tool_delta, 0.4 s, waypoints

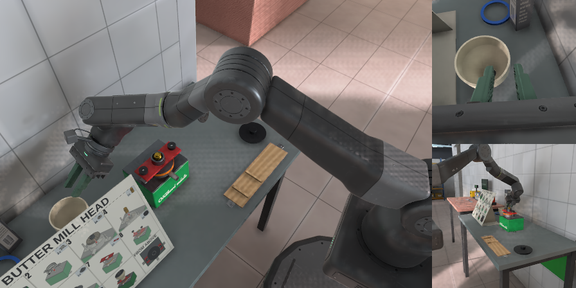R -347 743 439, -55 66 -52, -69 0 73, 27. Base. Camera 868, 2 78 62, 100 -3 0

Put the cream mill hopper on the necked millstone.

R504506509494506505500 B500500500
